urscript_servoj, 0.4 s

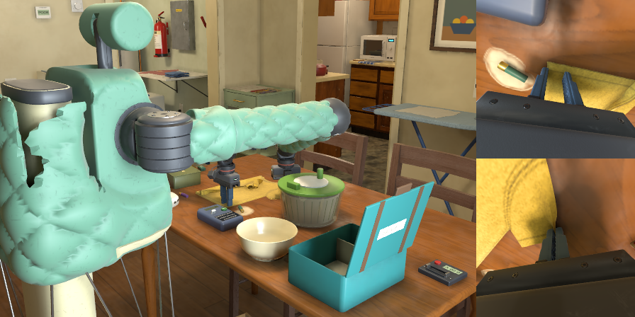R joints 91 8 -115 74 -82 66 7, 849 120 14, 0 0 -100, 84 -54 0, 3. L joints 79 53 -101 121 73 -76 70, 615 208 19, 0 0 -100, 3 100 0, 27. Torso joints 649. Base. Camera -498 -1190 720, 62 73 -28, 76 -64 -1
servoj([1.5822, 0.1330, -2.0100, 1.2933, -1.4373, 1.1511, 0.1299]) # right
rq_move(247) # right
servoj([1.3729, 0.9230, -1.7697, 2.1200, 1.2664, -1.3300, 1.2185]) # left
rq_move(192) # left
set_torso([0.649])
set_base([0.000, 0.000, 0.0000])

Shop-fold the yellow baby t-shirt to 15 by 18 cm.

servoj([1.5790, 0.1318, -2.0111, 1.2917, -1.4383, 1.1490, 0.1285]) # right
rq_move(248) # right
servoj([1.3768, 0.9171, -1.7893, 2.1107, 1.2611, -1.3133, 1.2196]) # left
